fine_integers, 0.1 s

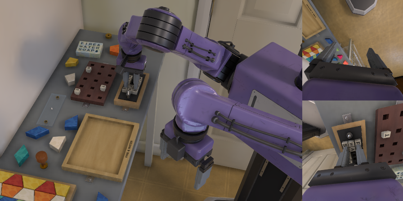R 168 -532 52, 0 0 -100, 57 -82 0, 25. L 419 -68 279, 0 0 -100, 0 100 0, 94. Camera 821 213 973, -50 -49 -71, -73 68 5
16762,-53176,5238,-29927,-9443,14,2547,41870,-6781,27941,-26,31413,-5,9400

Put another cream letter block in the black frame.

16758,-53163,5247,-29931,-9436,11,2547,41869,-6765,27943,-45,31413,-8,9400
